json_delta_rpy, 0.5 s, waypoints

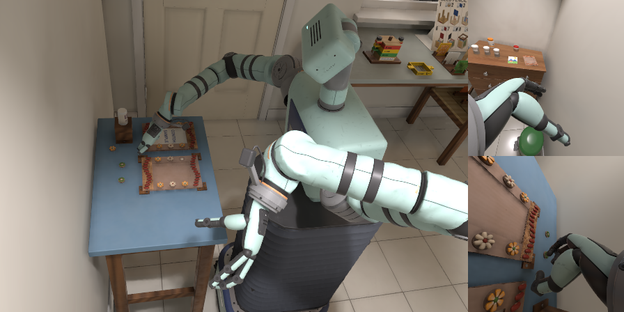R 527 -260 43, 32 -22 -92, 59 81 0, 21, tips 13 16 90, 14 62 91, 6 37 62. L 425 411 479, 83 -2 -55, 16 -95 28, 81, tips 13 10 103, 18 -89 104, 3 -89 105. Base. Camera 512 722 1023, -22 -67 -71, -98 17 13

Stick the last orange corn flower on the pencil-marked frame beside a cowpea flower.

{"right": {"position": {"x": 85.5, "y": -37.5, "z": 0.9}, "rotation": {"roll": -0.9, "pitch": -0.6, "yaw": -24.3}, "grip": 0.27, "thumb": {"thumb_x": 0.0, "thumb_y": -0.1, "thumb_z": 0.0}, "index": {"index_x": -0.7, "index_y": 0.0, "index_z": -0.1}, "middle": {"middle_x": 0.0, "middle_y": 0.0, "middle_z": 0.2}}, "left": {"position": {"x": 0.3, "y": 0.1, "z": -0.2}}}
